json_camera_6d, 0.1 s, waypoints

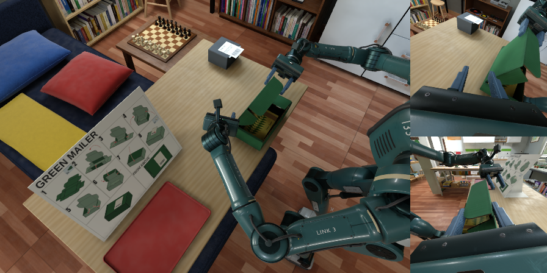R 263 -189 963, -56 78 -27, -82 -56 9, 59. L 73 -80 920, 22 -43 87, 96 23 -13, 45. Base. Camera 1704, 0 -53 -85
{"right": {"position": [0.263, -0.189, 0.963], "rotation": [0.084, -0.275, -0.958, -0.823, -0.561, 0.089], "gripper": 0.059}, "left": {"position": [0.073, -0.080, 0.920], "rotation": [0.148, -0.870, -0.470, 0.964, 0.232, -0.127], "gripper": 0.045}, "base": [0.000, 0.000, 0.000]}

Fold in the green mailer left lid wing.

{"right": {"position": [0.257, -0.190, 0.968], "rotation": [-0.061, -0.325, -0.944, -0.828, -0.512, 0.230], "gripper": 0.049}, "left": {"position": [0.075, -0.058, 0.911], "rotation": [0.242, -0.775, -0.583, 0.915, 0.382, -0.128], "gripper": 0.045}, "base": [0.000, 0.000, 0.000]}
